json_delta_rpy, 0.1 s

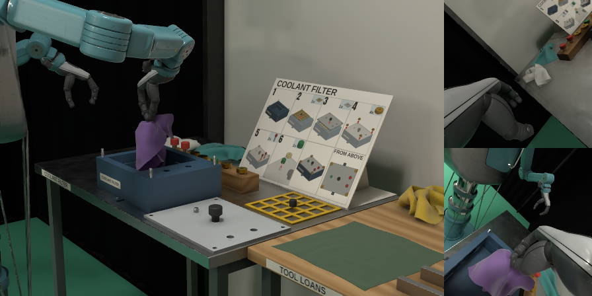R 399 -283 198, 0 0 -100, 1 100 0, 0, tips 16 45 122, 21 54 125, 5 55 124. L 437 199 167, 8 -2 -100, -98 18 -9, 51, tips 15 -14 125, 21 -80 125, 4 -81 125. Base. Camera -447 -1663 511, 60 76 -24, 79 -62 0

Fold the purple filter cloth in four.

{"right": {"position": {"x": -0.5, "y": 1.0, "z": 12.1}}}
